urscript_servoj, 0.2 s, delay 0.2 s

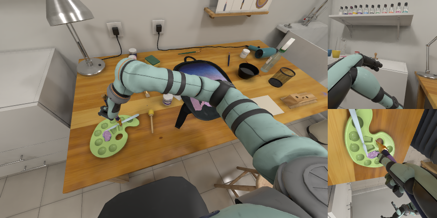R joints 75 31 -52 108 101 -78 -113, 456 111 170, 45 83 -34, -65 4 -76, 0, tips 60 77 68, 19 40 51, 4 38 45. L joints -48 52 25 125 46 16 58, 342 450 119, 74 -52 -43, -67 -62 -41, 81, tips 13 10 103, 18 -89 104, 3 -89 105. Torso joints 170. Base. Head -17 44. Camera 183 -22 522, 52 -21 -83, -28 -96 7
servoj([1.3021, 0.5400, -0.9033, 1.8930, 1.7562, -1.3598, -1.9803]) # right
rq_move(255) # right
set_thumb([0.060, 0.077, 0.068]) # right
set_index([0.019, 0.040, 0.051]) # right
set_middle([0.004, 0.038, 0.045]) # right
servoj([-0.8380, 0.9053, 0.4358, 2.1792, 0.8058, 0.2782, 1.0116]) # left
rq_move(0) # left
set_thumb([0.013, 0.010, 0.103]) # left
set_index([0.018, -0.089, 0.104]) # left
set_middle([0.003, -0.089, 0.105]) # left
set_torso([0.170])
set_base([0.000, 0.000, 0.0000])
set_head([-0.2966, 0.7685])

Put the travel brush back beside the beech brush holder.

servoj([1.3397, 0.3259, -0.9475, 1.6846, 1.7289, -1.3499, -2.1019]) # right
set_thumb([0.054, 0.080, 0.067]) # right
set_index([0.019, 0.041, 0.048]) # right
set_middle([0.004, 0.041, 0.044]) # right
servoj([-0.8370, 0.9027, 0.4352, 2.1820, 0.8059, 0.2749, 1.0097]) # left
set_head([-0.2992, 0.7685])
